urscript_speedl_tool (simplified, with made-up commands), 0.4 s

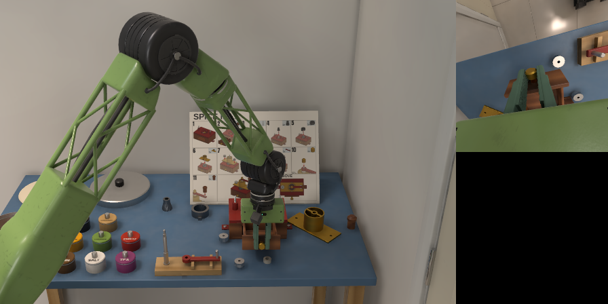R 84 937 1248, 0 99 -15, -100 -1 -1, 19. Base. Camera 1002, 0 46 89, 100 1 0

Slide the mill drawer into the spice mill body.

speedl(in_tool([-0.008, -0.001, 0.058, 0.00, 0.00, 0.00]), a=5)
rq_move(255)
set_base([0.000, 0.000, 0.000])
